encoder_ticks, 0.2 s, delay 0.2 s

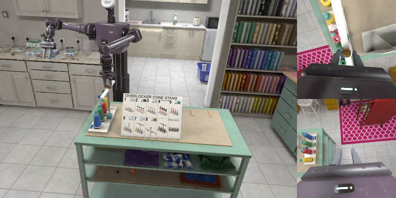R joints 112 65 -98 101 -67 -2 -68, 605 -298 1272, 56 14 -82, 26 -97 1, 30. L joints 104 29 -119 68 -74 19 124, 599 237 1111, 0 0 -100, 7 100 0, 38. Torso joints 901. Base. Camera 1942 1007 1808, -84 -28 -46, -33 94 4
3326,2791,930,3198,1284,2024,1272,30,3234,2376,698,2821,1203,2270,3464,38,901,0,0,2048

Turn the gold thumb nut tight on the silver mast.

3327,2790,931,3198,1283,2025,1273,30,3217,2381,731,2812,1181,2249,3827,20,900,0,0,2048
